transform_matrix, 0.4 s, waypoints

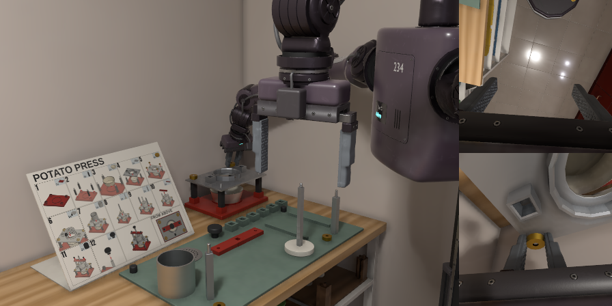R 364 -800 121, 15 -41 -90, 93 37 -1, 25. L 377 277 423, 0 0 -100, -78 62 0, 110. Base. Camera 531 887 615, -9 -96 -26, -100 10 -1
right matrix: -0.338 0.929 0.154 0.364 0.835 0.371 -0.406 -0.800 -0.434 -0.008 -0.901 0.121; gripper: 0.025
left matrix: -0.622 -0.783 0.001 0.377 -0.783 0.622 0.001 0.277 -0.001 -0.001 -1.000 0.423; gripper: 0.110
base: 0.000 0.000 0.000

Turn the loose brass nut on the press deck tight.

right matrix: 0.113 0.992 -0.060 0.368 0.891 -0.128 -0.436 -0.800 -0.440 -0.004 -0.898 0.120; gripper: 0.036
left matrix: -0.623 -0.783 0.001 0.378 -0.783 0.623 0.000 0.277 0.000 -0.001 -1.000 0.423
